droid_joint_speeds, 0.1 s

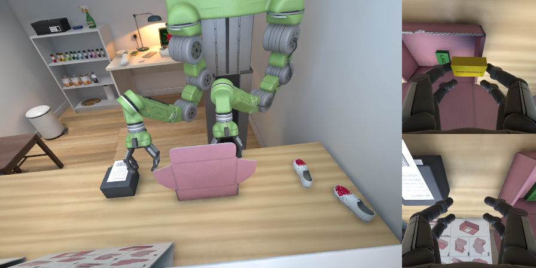R joints 41 -22 59 94 77 -149 -61, 418 -409 125, 38 0 -93, 0 100 0, 58, tips 19 -37 147, 18 37 147, -18 36 147, -18 -37 147. L joints -49 -15 63 79 43 -148 11, 412 -83 125, 36 1 -93, 0 100 1, 56, tips 18 36 147, 18 -37 147, -18 -31 147, -18 31 146. Torso joints 605. Base. Camera 922 -168 683, -77 -1 -64, 6 99 -9

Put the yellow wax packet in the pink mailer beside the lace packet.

[0.00, 0.00, 0.00, 0.00, 0.00, 0.00, 0.00, 0.54, 0.000, 0.000, 0.000, 0.000, 0.000, 0.000, 0.000, 0.000, 0.000, 0.000, 0.000, 0.000, -0.28, 0.63, -0.18, -0.65, -0.13, 0.19, 0.16, 0.67, 0.000, 0.000, 0.000, 0.000, 0.014, 0.000, 0.000, 0.018, -0.005, 0.000, -0.012, 0.000, 0.000, 0.000, 0.000, 0.00]
